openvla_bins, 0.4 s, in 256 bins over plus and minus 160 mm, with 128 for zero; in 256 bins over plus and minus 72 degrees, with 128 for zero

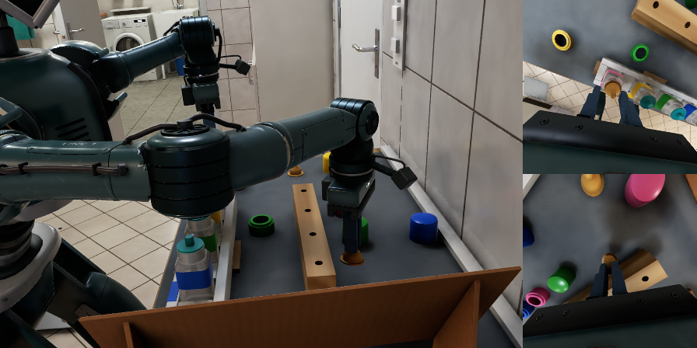R 149 112 778, 8 92 39, -43 39 -82, 8. L -103 -74 980, 9 92 39, 19 37 -91, 34. Base. Camera 509, -8 -92 -39

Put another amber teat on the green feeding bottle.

109 68 105 128 127 127 16 171 122 180 127 126 127 83 128 128 128
